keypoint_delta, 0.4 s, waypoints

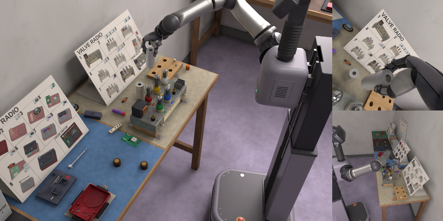R -57 1025 1385, 0 100 0, -83 0 56, 31, tips 13 14 105, 20 57 105, 6 59 105, -8 35 48. Base. Camera 1289, 1 71 71, 100 -1 0

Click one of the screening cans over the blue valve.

R561467406492501516508501484t503531490i497484495m499484494r500501499 B500500500
